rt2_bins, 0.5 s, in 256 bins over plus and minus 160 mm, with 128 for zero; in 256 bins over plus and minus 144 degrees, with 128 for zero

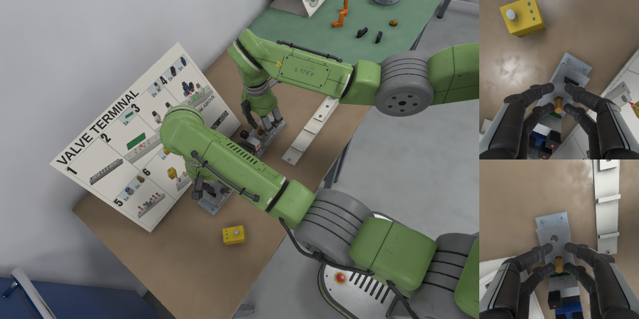R 551 -5 60, -1 0 -100, -99 15 1, 17, tips 18 -17 146, 18 16 147, -18 15 147, -18 -16 147. L 544 212 61, 0 -1 -100, 88 48 0, 15, tips 18 15 147, 18 -15 147, -18 -16 147, -18 15 146. Base. Camera 228 330 699, 42 -28 -86, -77 -61 -18

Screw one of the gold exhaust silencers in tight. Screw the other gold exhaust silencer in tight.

0 139 132 128 128 128 171 225 128 128 128 128 128 128 128 128 128 128 128 128 121 119 128 128 128 171 225 128 128 128 128 128 128 128 128 128 128 128 128 128 128 128
